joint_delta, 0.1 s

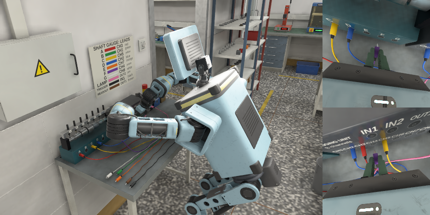R joints 131 13 -102 96 -113 77 -91, 584 -9 62, 49 -1 -87, -3 -100 0, 12. L joints 140 47 -115 112 -113 64 -107, 587 231 61, 50 1 -87, 2 -100 -1, 12. Torso joints 323. Base. Camera -297 1140 829, 47 -77 -44, -86 -51 -3

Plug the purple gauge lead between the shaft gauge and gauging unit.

R491497495492495491490488 L487493499489493485489488 B500500500
